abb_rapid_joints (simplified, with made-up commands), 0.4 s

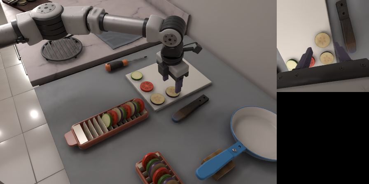R joints 18 96 91 53 92 86 -49, 757 -486 72, 16 -7 -99, -37 -93 1, 61. Torso joints 633. Base. Camera 258 -687 593, 55 38 -74, 60 -80 3
MoveAbsJ [17.7,95.8,90.5,52.8,92.2,86.4,-49.1], v10, fine, tool0;
g_MoveTo 61.3;
Set_torso [633.4];
Set_base [0.0,0.0,0.0];

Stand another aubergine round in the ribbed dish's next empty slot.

MoveAbsJ [22.6,95.2,90.8,41.9,91.7,87.4,-43.0], v150, fine, tool0;
Set_base [0.1,0.0,0.0];
